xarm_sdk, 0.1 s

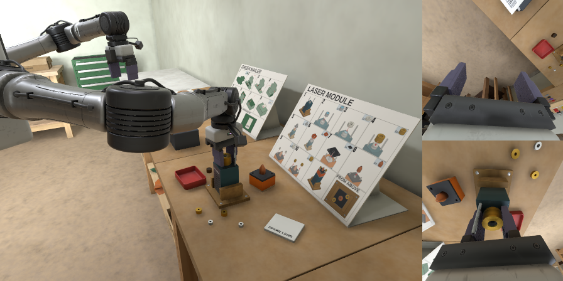R 433 -530 124, 0 0 -100, -95 30 0, 34. L 441 -81 330, 0 0 -100, 0 -100 0, 94. Base. Camera -128 -963 495, 69 60 -40, 63 -77 -6
right.set_servo_cartesian([432.5, -530.2, 123.8, 179.9, 0.2, -107.7])
right.set_gripper_position(309)
left.set_servo_cartesian([441.2, -80.6, 330.4, 180.0, 0.0, 0.0])
left.set_gripper_position(850)
base.move(0.0, 0.0, 0.0)

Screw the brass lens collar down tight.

right.set_servo_cartesian([433.4, -529.8, 124.8, 179.9, 0.2, -115.0])
right.set_gripper_position(399)
left.set_servo_cartesian([441.3, -80.4, 330.4, 180.0, 0.0, 0.0])
base.move(0.0, 0.1, 0.0)
